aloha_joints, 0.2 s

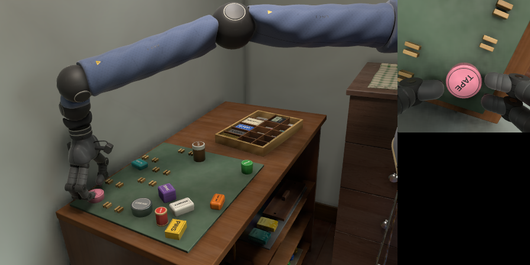R joints 98 -18 -130 35 -70 39 50, 969 196 38, 0 0 -100, -11 99 0, 47, tips 0 -36 158, 15 34 160, -15 34 160. Torso joints 586. Camera 322 902 597, 36 -84 -40, -93 -36 -7
[1.713, -0.310, -2.277, 0.602, -1.216, 0.682, 0.880, 0.31, 0.000, -0.036, 0.158, 0.015, 0.034, 0.160, -0.015, 0.034, 0.160, 0.586]

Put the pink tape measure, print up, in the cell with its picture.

[1.701, -0.311, -2.278, 0.598, -1.209, 0.674, 0.882, 0.31, 0.000, -0.036, 0.158, 0.015, 0.035, 0.160, -0.015, 0.033, 0.160, 0.586]
